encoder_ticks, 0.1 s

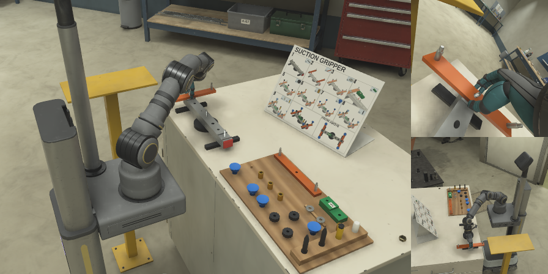R joints -29 51 22 64 16 45 -59, 428 451 966, -3 -1 -100, -1 100 -1, 25, tips 13 20 104, 20 58 105, 5 58 104. Torso joints 576. Base. Camera -215 -1050 1885, 35 74 -57, 90 -43 1
1716,2623,2302,2780,2228,2556,1379,25,13,20,104,20,58,105,5,58,104,576,0,0,2048

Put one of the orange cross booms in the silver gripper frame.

1717,2625,2302,2779,2228,2557,1378,10,15,32,101,20,51,104,4,53,103,576,0,0,2048
